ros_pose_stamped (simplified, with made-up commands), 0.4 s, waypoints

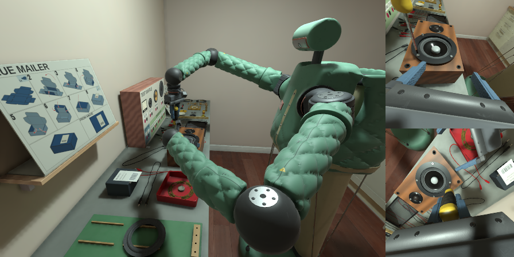R 724 24 1109, 0 -1 -100, 47 88 -1, 29. L 640 103 984, -18 -83 -53, -98 22 0, 110. Base. Camera 495 952 1443, 13 -91 -40, -99 -14 1
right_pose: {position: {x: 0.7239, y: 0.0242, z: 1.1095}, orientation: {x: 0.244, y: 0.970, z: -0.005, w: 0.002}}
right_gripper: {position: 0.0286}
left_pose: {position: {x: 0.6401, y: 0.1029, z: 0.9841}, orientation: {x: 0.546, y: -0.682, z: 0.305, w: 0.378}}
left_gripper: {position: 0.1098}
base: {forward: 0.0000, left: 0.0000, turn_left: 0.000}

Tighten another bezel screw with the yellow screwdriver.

right_pose: {position: {x: 0.7238, y: 0.0194, z: 1.1181}, orientation: {x: 0.002, y: 1.000, z: -0.006, w: 0.003}}
right_gripper: {position: 0.0190}
left_pose: {position: {x: 0.6396, y: 0.1028, z: 0.9843}, orientation: {x: 0.546, y: -0.682, z: 0.305, w: 0.379}}
left_gripper: {position: 0.1100}
